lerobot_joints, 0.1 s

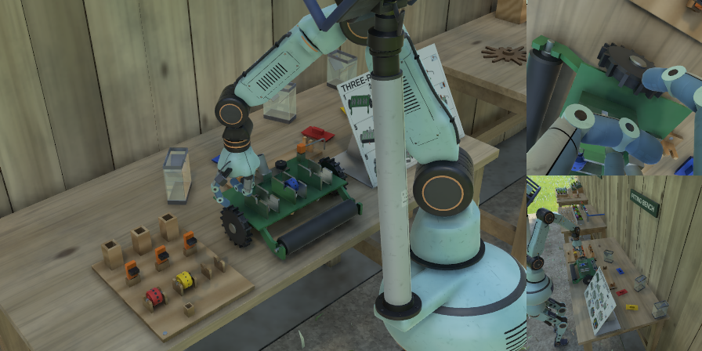R joints -35 15 113 -9 46 44, 350 241 144, 2 -2 -100, 100 -6 2, 50, tips 0 28 103, 30 18 146, -31 18 146. Torso joints 264. Base. Camera -697 1004 1054, 66 -52 -55, -64 -77 -4
{"j1.pos": -35.0, "j2.pos": 14.8, "j3.pos": 112.5, "j4.pos": -9.0, "j5.pos": 46.0, "j6.pos": 44.3, "grip.pos": 35, "thumb_x.pos": 0.0, "thumb_y.pos": 28.2, "thumb_z.pos": 102.7, "index_x.pos": 30.2, "index_y.pos": 17.9, "index_z.pos": 146.2, "middle_x.pos": -30.9, "middle_y.pos": 18.0, "middle_z.pos": 146.3, "t1.pos": 264.3, "forward.pos": 0.0, "left.pos": 0.0, "turn_left.pos": 0.0}

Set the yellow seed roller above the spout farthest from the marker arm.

{"j1.pos": -36.8, "j2.pos": 16.9, "j3.pos": 111.1, "j4.pos": -4.3, "j5.pos": 43.1, "j6.pos": 23.4, "grip.pos": 35, "thumb_x.pos": 0.0, "thumb_y.pos": 28.3, "thumb_z.pos": 102.9, "index_x.pos": 30.5, "index_y.pos": 18.1, "index_z.pos": 146.3, "middle_x.pos": -31.2, "middle_y.pos": 18.5, "middle_z.pos": 146.5, "t1.pos": 264.3, "forward.pos": 0.0, "left.pos": -0.2, "turn_left.pos": 0.0}
